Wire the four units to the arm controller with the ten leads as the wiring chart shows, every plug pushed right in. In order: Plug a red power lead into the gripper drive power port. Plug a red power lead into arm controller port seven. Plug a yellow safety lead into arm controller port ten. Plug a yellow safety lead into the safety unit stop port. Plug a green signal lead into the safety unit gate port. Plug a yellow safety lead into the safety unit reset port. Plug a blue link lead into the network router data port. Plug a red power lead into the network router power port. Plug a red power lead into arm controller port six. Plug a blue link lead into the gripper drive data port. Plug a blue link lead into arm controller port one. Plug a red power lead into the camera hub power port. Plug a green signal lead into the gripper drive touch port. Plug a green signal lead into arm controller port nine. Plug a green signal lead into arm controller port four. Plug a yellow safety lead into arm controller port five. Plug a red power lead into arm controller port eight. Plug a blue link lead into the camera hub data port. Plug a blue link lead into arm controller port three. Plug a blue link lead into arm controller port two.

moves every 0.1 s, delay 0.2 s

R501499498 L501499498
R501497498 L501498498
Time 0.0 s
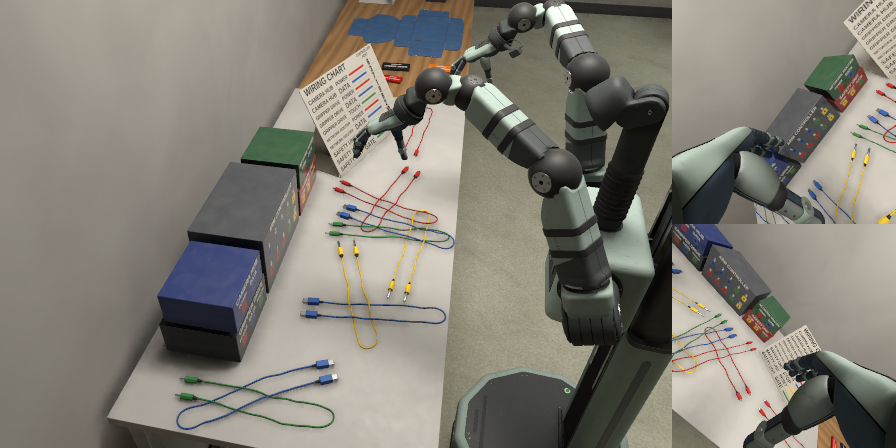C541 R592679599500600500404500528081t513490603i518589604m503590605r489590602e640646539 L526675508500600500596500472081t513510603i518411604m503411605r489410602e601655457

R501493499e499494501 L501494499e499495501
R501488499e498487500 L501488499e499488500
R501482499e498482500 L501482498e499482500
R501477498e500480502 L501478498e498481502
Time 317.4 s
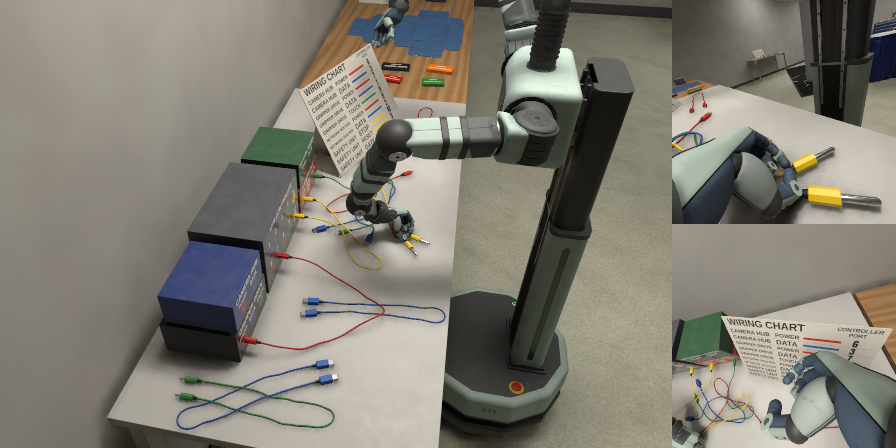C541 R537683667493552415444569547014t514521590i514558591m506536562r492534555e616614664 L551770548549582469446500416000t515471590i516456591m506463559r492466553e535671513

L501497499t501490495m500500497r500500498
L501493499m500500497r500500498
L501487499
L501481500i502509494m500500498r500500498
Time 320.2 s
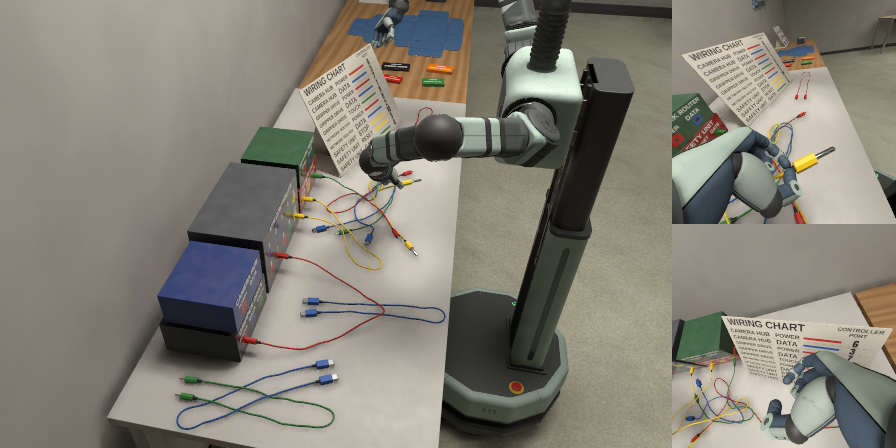C541 R537683667493552415444568547014t514521590i514558591m506536562r492534555e616615664 L542731557557582509536485408000t515471590i516456592m506462553r492464547e551649479

L492491508497482499500
L491492507498482499500
L491492507498483499500
L491494508498483498500
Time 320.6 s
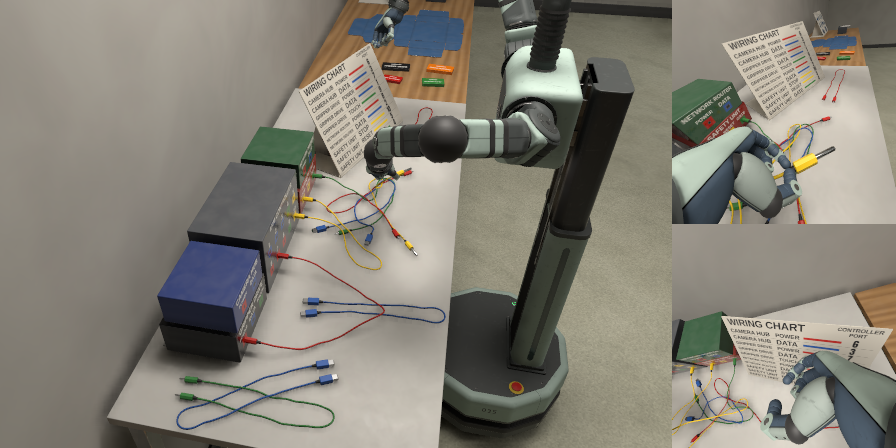C541 R536683667493552415444568547014t514521590i514558591m506536562r492534555e616615664 L537728561555581521560480423000t515471590i516456592m506462553r492464547e552648476

L491495509498482498500
L491496509498482498500
L490497509498482498500
L490498508498483498500
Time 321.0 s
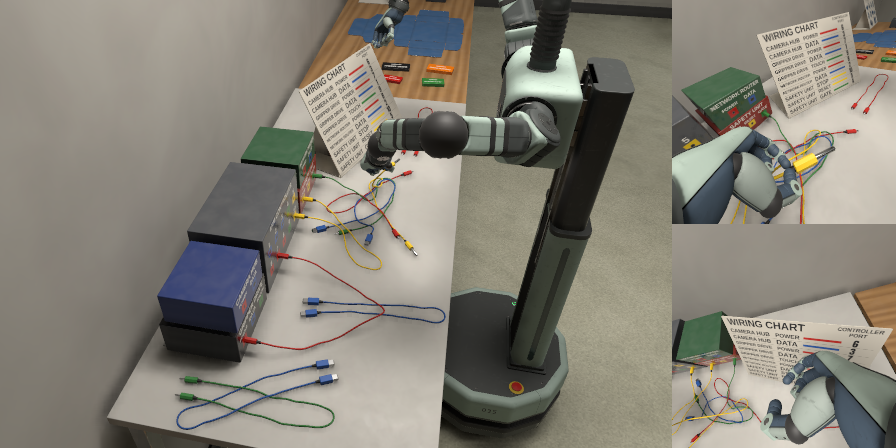C541 R537683667493552415444568547014t514521590i514558591m506536562r492534555e616615664 L532725565550580534578476442000t515471590i516456592m506462553r492464547e553646477

L490498508499482498500
L491499508499482498500
L491501508499482498500
L491502509500482498500
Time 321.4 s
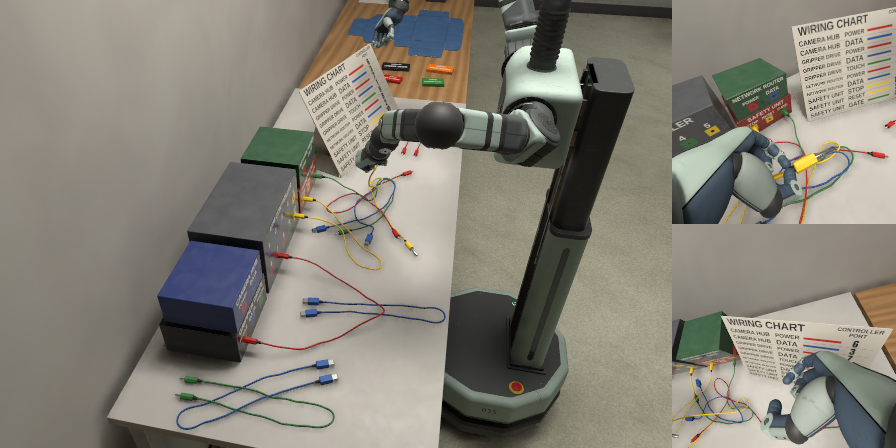C541 R537683667493552415444569547014t514521590i514558591m506536562r492534555e616615664 L527724569542579545590471466000t515471590i516456592m506462553r492464547e551644482

L490502509500482497500
L490502509500483497500e492500518
L491503508500483498500e492500519
L492505507500482498500e492500521
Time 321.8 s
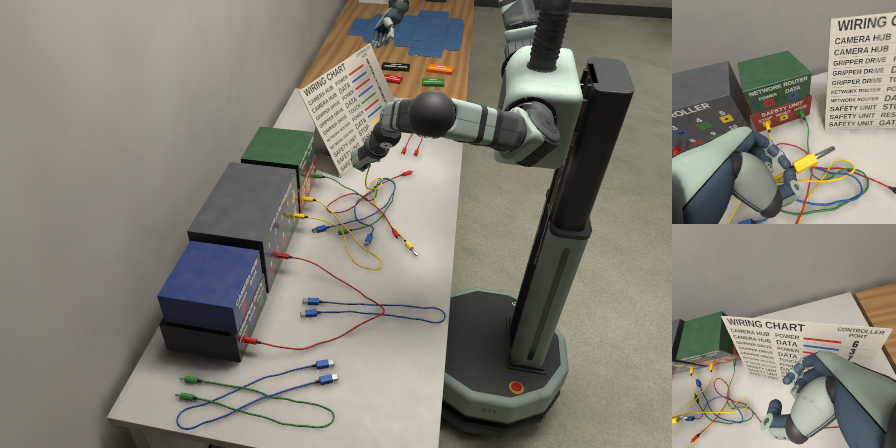C541 R537683667493552415444568547014t514521590i514558591m506536562r492534555e616615664 L522725574532577554594467492000t515471590i516456592m506462553r492464547e548642489

L491505508500482498500
L491507508501482498500
L492508508501482498500
L492508508501482497500
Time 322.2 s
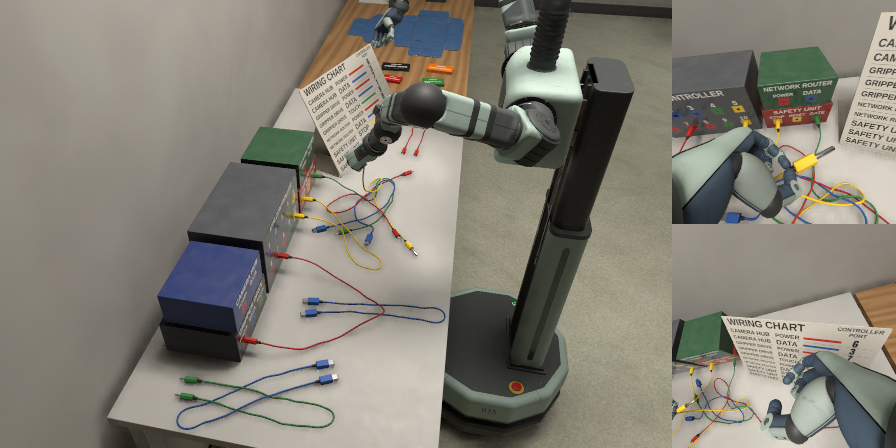C541 R537683667493552415444568547014t514521590i514558591m506536562r492534555e616615664 L517728578519576562591463517000t515471590i516456592m506462553r492464547e545642497

L492509507501482497500
L492510507502482498500
L493511507502482498500
L494512506502482498500
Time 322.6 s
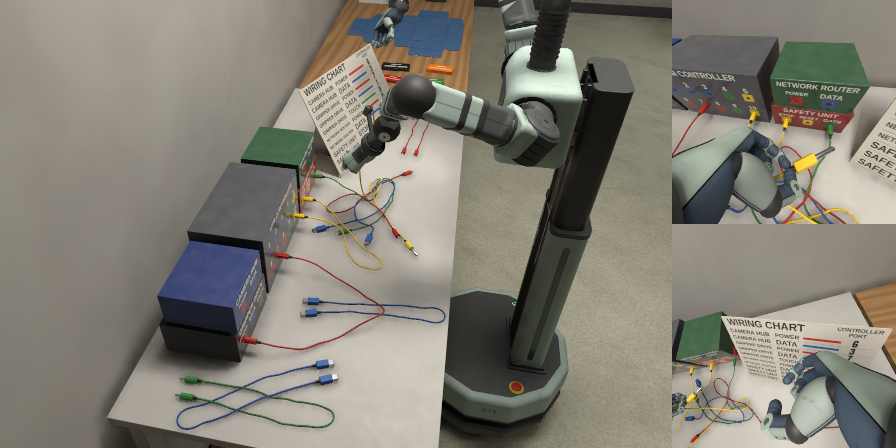C541 R537683667493552415444568547014t514521590i514558591m506536562r492534555e616615664 L513732582505574567581458541000t515471590i516456592m506462553r492464547e542643508

L494513505502482499500
L494513505502483499500
L494514506502483499500
L495515506502482499500
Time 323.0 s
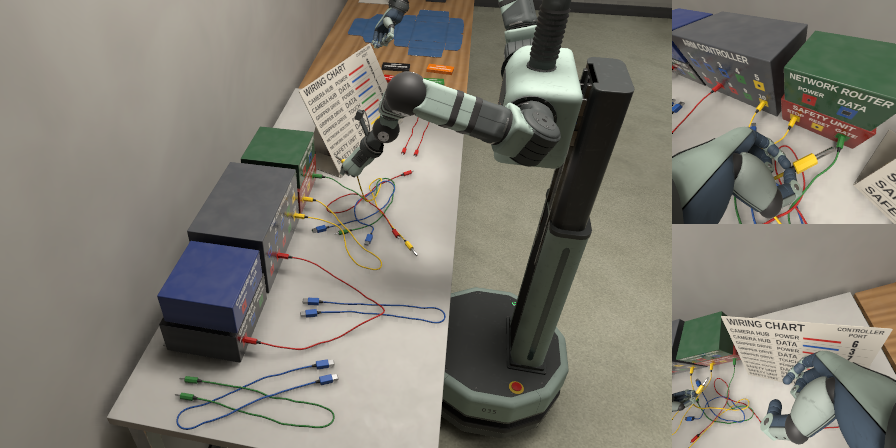C541 R537683667493552415444568547014t514521590i514558591m506536562r492534555e616614664 L509738585488572568566455560000t515471590i516456592m506462553r492464547e539647519

L495516505503482499500
L496518504503482499500
L497519503503482500500
L497519502503482500500
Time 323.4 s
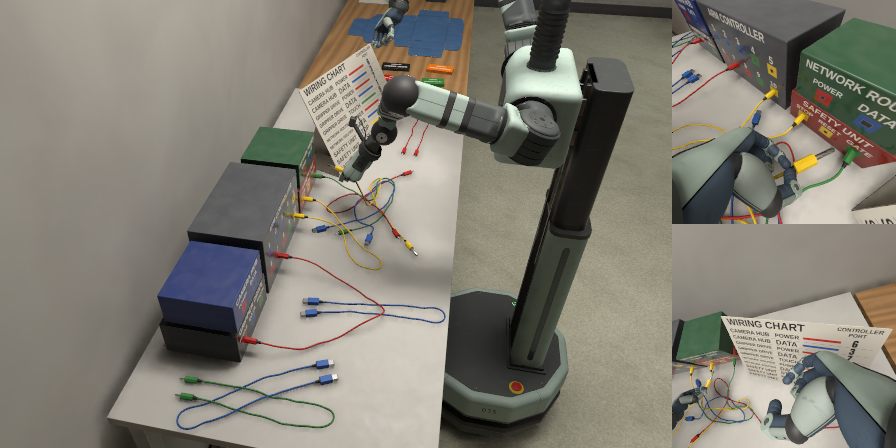C541 R537683667493552415444568547014t514521590i514558591m506536562r492534555e616614664 L505746588469570565544450575000t515471590i516456592m506462553r492464547e538655532

L496519503503483500500
L496519503502485500500
L495519502502488500500
L494518501501493500500
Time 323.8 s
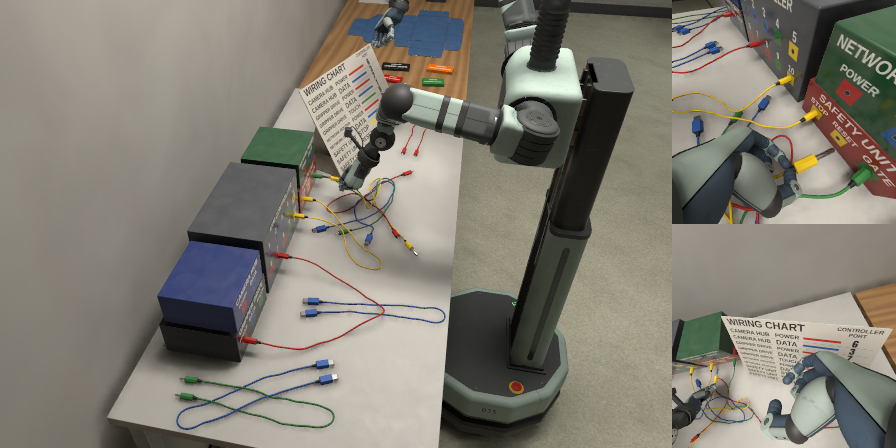C541 R537683667493552415444568547014t514521590i514558591m506536562r492534555e616614664 L503754590455568559525447581000t515471590i516456592m506462553r492464547e538663538

L493516501500497500500
L494511501
L497507500
L499502499
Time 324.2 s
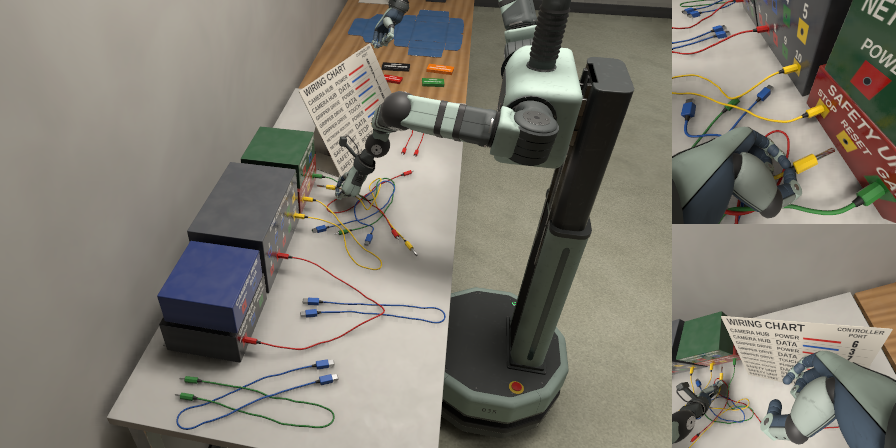C541 R536683667493552415444569547014t514521590i514558591m506536562r492534555e616614664 L499762591450567555517446582000t515471590i516456592m506462553r492464547e540671544

L500500499
hold
hold
L497499499
L494499499501499500500
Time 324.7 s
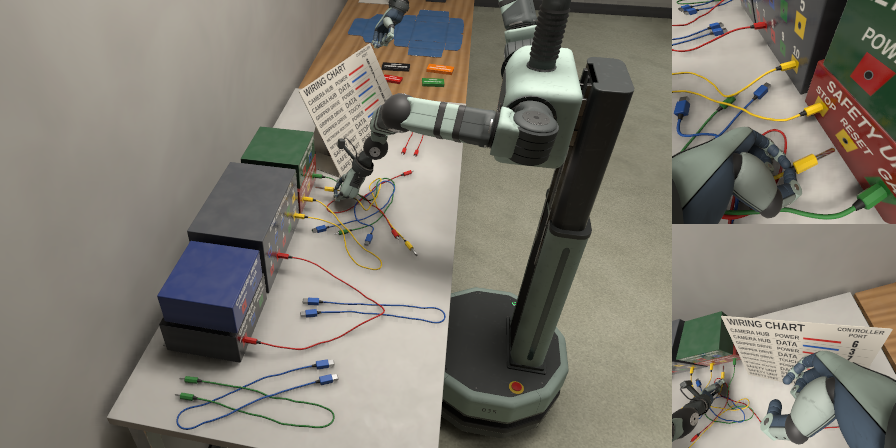C541 R537683667493552415444568547014t514521590i514558591m506536562r492534555e616614664 L499763591450567555517446582000t515471590i516456592m506462553r492464547e540672544

L492499500501498500500
L491499501
L493499501
L494499500500500501500
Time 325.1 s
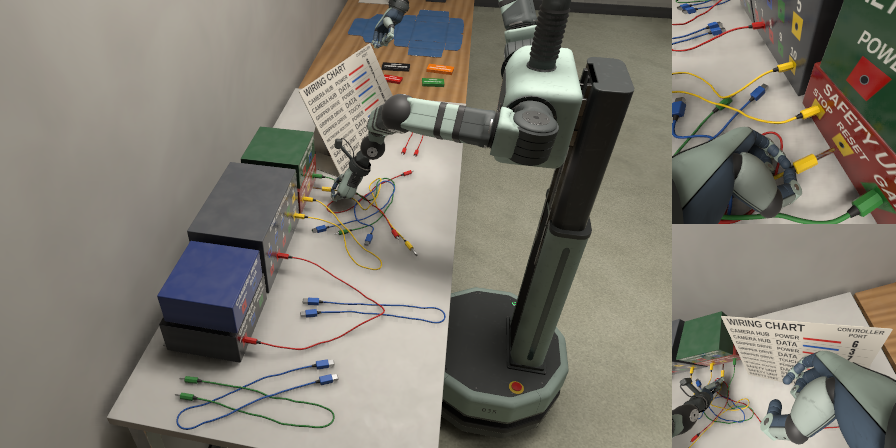C541 R537683667493552415444569547014t514521590i514558591m506536562r492534555e616614664 L496763591449567554516445582000t515471590i516456592m506462553r492464547e540673545

L496499500
L497499500
hold
hold
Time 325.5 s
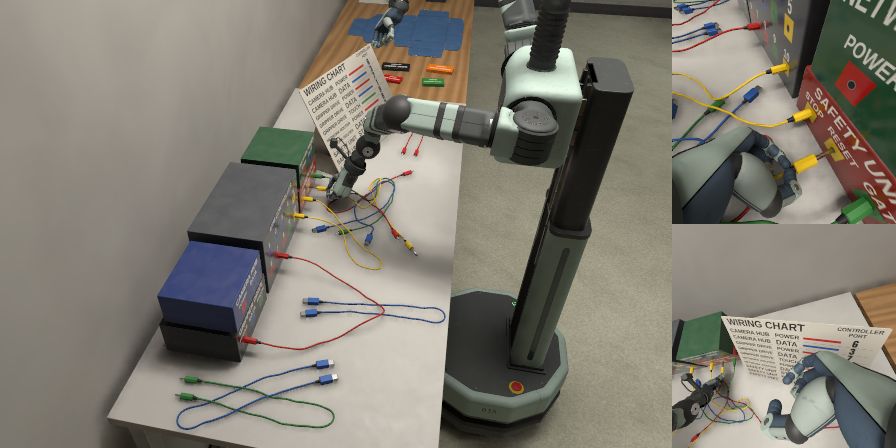C541 R537683667493552415444569547014t514521590i514558591m506536562r492534555e616614664 L493763592449567554516446582000t515471590i516456592m506462553r492464547e540673545

hold
hold
hold
hold
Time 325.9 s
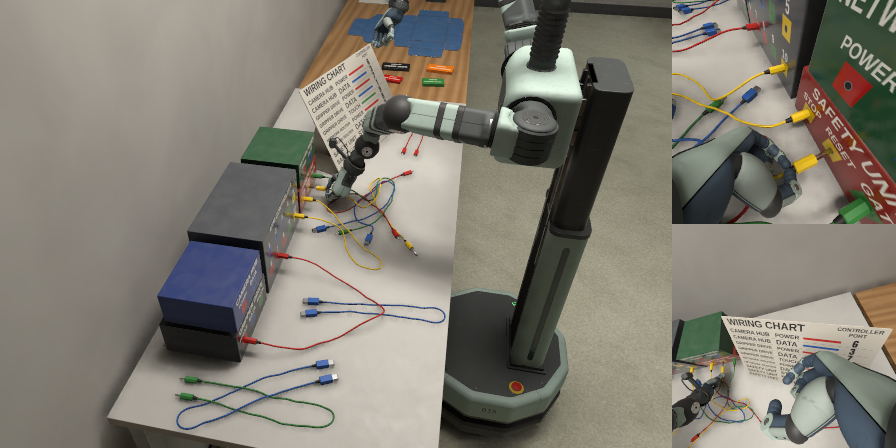C541 R537683667493552415444569547014t514521590i514558591m506536562r492534555e616614664 L493763592449567554516446582000t515471590i516456592m506462553r492464547e540674545

L498499499t501487493i502511492
L494499500t502481488i504517487
L492499501t503478486i505519484
L490499501
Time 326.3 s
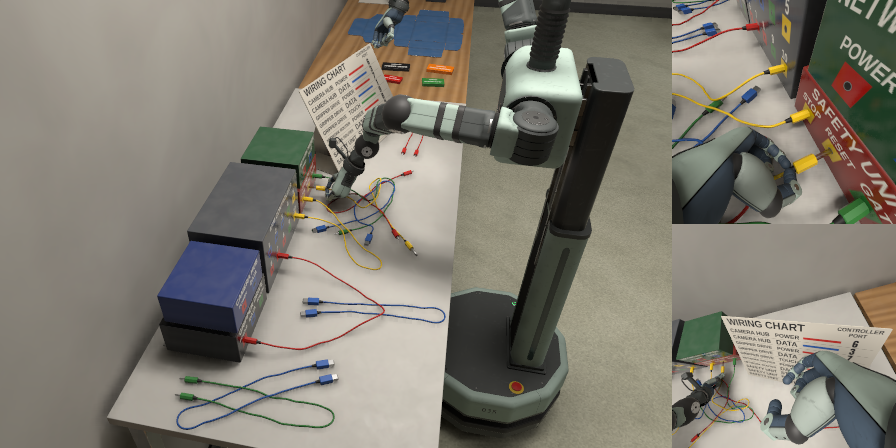C541 R537683667493552415444568547014t514521590i514558591m506536562r492534555e616614664 L492763592449567554516446582000t515471590i516456592m506462553r492464547e540674546

L489499501t503478485
L492500500i505520483
hold
L493499500
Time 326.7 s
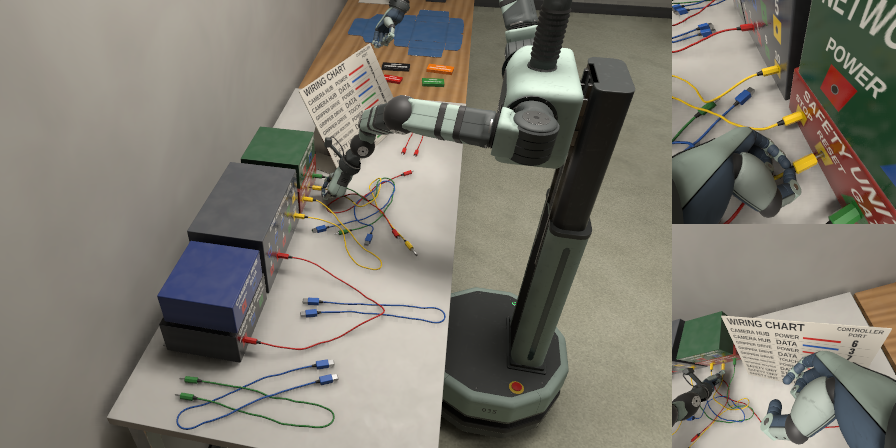C541 R537682667493552415444568547014t514521590i514558591m506536562r492534555e616614664 L489763593449567554516446582000t514470591i516456592m506462553r492464547e541675546

hold
hold
L497499499t504480487i505519485m500500499
L500499499t502485491i503514490
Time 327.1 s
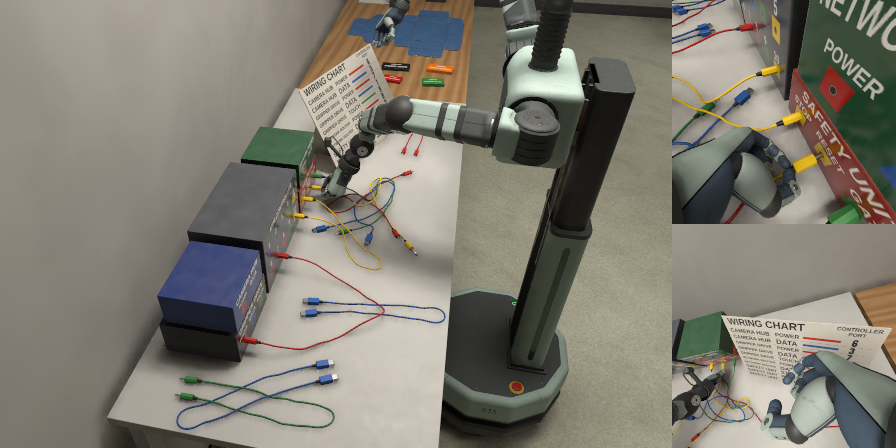C541 R537683667493552415444568547014t514521590i514558591m506536562r492534555e616615664 L489763593449567554516446582000t514470591i516456592m506462553r492464547e541675547

L501500499t501495497i501505497m499500500
Lt500501500i500499500m500500501
hold
Lt500501500
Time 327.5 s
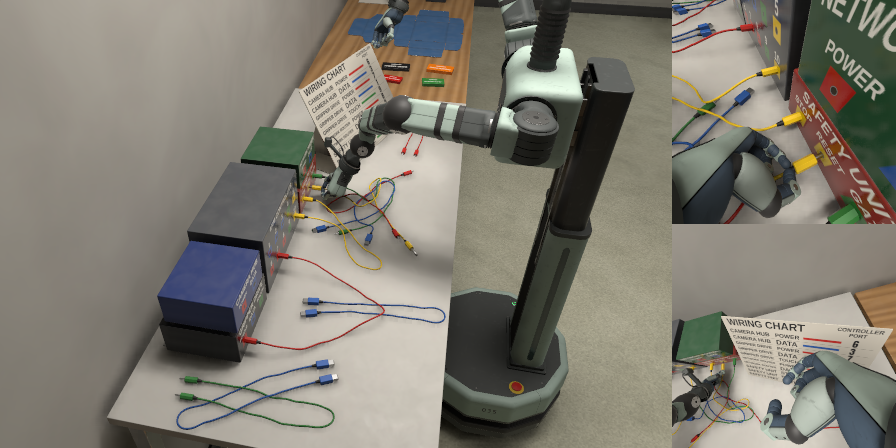C541 R536683667493552415444569547014t514521590i514558591m506536562r492534555e616615664 L489763593449567554516446582000t514470591i516456592m506462552r492464547e540674546

Lt500502500i500498500
Lt500504500i500497500
Lt500506500i499492500m500501502r500501502
Lt500508501i499490500m500501505r500501504
Lt500504500m500501506r500501504
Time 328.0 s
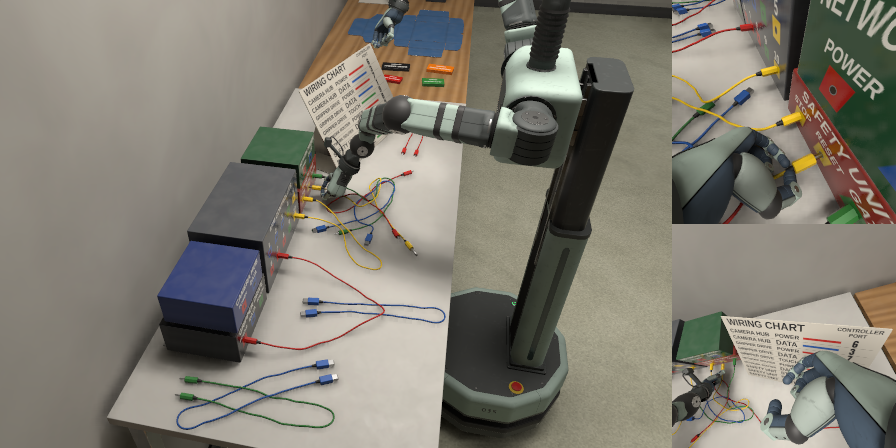C541 R536683667493552415444569547014t514521590i514558591m506536562r492534555e616614664 L489763593449567554516446582002t514473591i516454592m506462553r492464547e540675546

Lt500501500m499500505r500501505
Lm499500504r500501504
Lt500499500r500501503
L501500499r500500502
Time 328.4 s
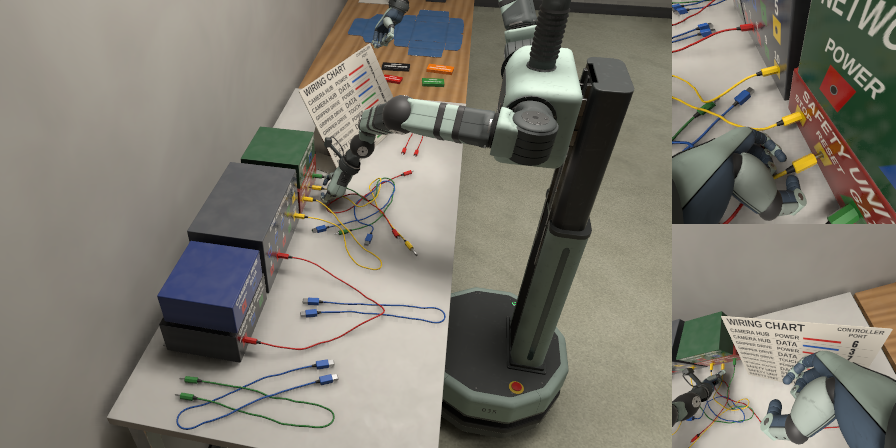C541 R537683667493552415444568547014t514521590i514558591m506536562r492534555e616614664 L489763593449567554516446582012t514478591i515444592m506463559r492466552e540675546

L500501500t501498500i500502500m500500501
Lt501495500i500505500
Li500505500
Li500506500
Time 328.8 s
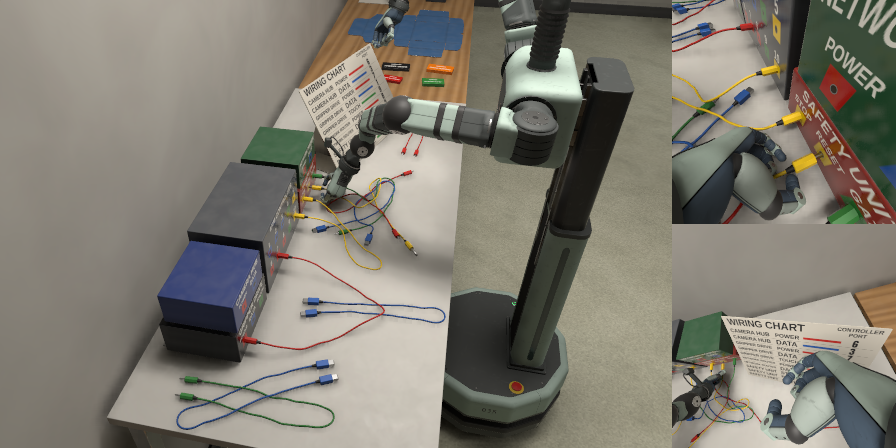C541 R537683667493552415444568547014t514521590i514558591m506536562r492534555e616614664 L489763593449567554516446582011t514477591i515444592m505463562r492466555e541675547

Li501506500
Lt500498500i501506500
Li501506499
Lt500499500i501506499
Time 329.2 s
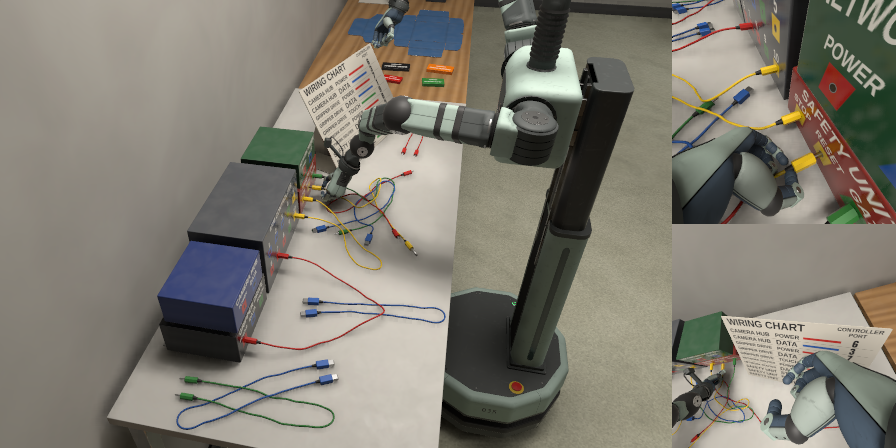C541 R537683667493552415444569547014t514521590i514558591m506536562r492534555e616614664 L489764593449567554516446582003t515473591i515451592m505464562r492466555e541675547

Lt500499499i500502499
Lt500496498i500504498m500500499r500500499
Lt501493497i501506497m500500497r500500497
L501500499t500495498i501505497
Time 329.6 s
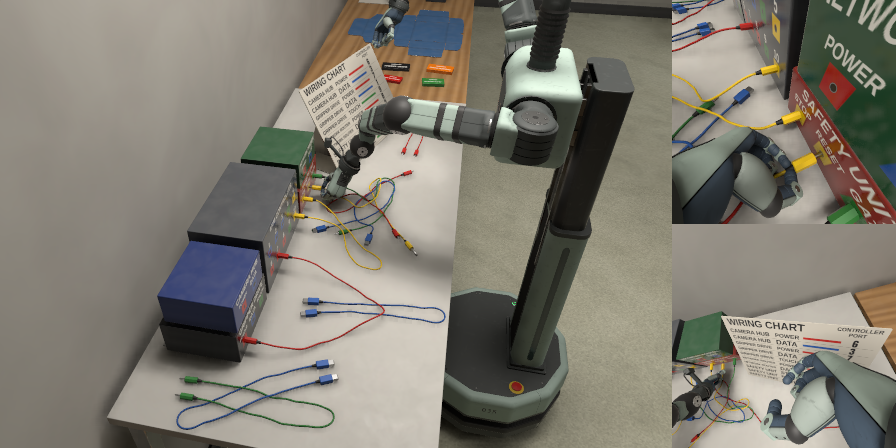C541 R537683667493552415444569547014t514521590i514558591m506536562r492534555e616614664 L489764593449567554516446582000t515472591i516456592m505464562r492466555e541675547

Lm500500497r500500498
Lt500495498m500500497r500500498
Lr500500498
Lt500494497i501506497m500500497r500500498
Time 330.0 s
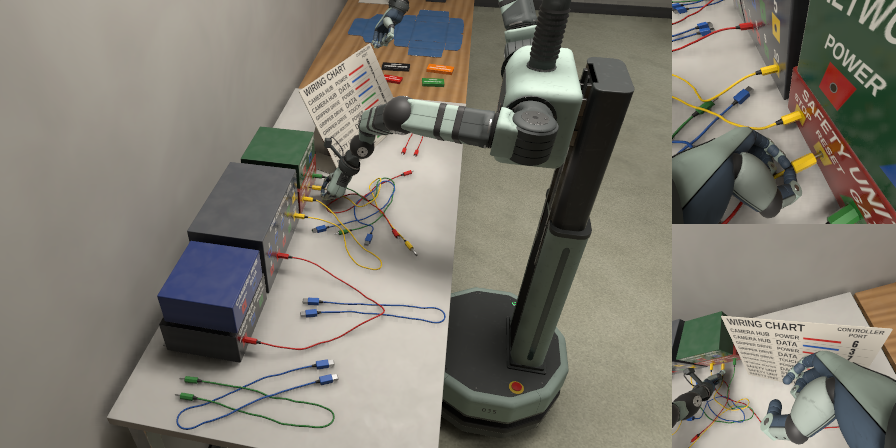C541 R537683667493552415444569547014t514521590i514558591m506536562r492534555e616614664 L489764593449567554516446582000t515471591i516456592m505463559r492466552e541675547

L498499500t501490495i502509494r500500498
L496499500t501489494i502510493m500500498r500499498
L493498500t502488494i503511493m500499498
L490498501t502486492i503513491r500499498
L488498502t502484491i503515490m500499498
